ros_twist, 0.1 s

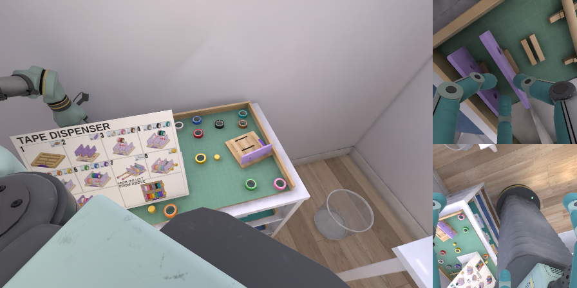R 333 -331 544, 0 0 -100, -99 11 0, 142, tips 0 -82 147, 71 41 147, -71 41 147. L 284 710 99, 0 0 -100, 69 -72 0, 24, tips 0 20 147, 18 -10 147, -17 -10 146. Base. Head 29 52. Camera 89 38 685, 54 30 -79, 49 -87 0

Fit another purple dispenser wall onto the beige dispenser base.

right_twist: {linear: {x: 0.000, y: 0.000, z: 0.000}, angular: {x: 0.00, y: 0.00, z: 0.00}}
right_gripper: {position: 0.142}
right_thumb: {thumb_x: 0.000, thumb_y: 0.000, thumb_z: 0.000}
right_index: {index_x: 0.000, index_y: 0.000, index_z: 0.000}
right_middle: {middle_x: 0.000, middle_y: 0.000, middle_z: 0.000}
left_twist: {linear: {x: 0.000, y: -0.013, z: 0.002}, angular: {x: 0.00, y: 0.00, z: 0.00}}
left_gripper: {position: 0.025}
left_thumb: {thumb_x: 0.000, thumb_y: 0.000, thumb_z: 0.000}
left_index: {index_x: 0.000, index_y: 0.000, index_z: 0.000}
left_middle: {middle_x: 0.000, middle_y: 0.000, middle_z: 0.000}
cmd_vel: {linear: {x: 0.000, y: 0.000}, angular: {z: 0.00}}
head: {pan: 0.00, tilt: 0.00}
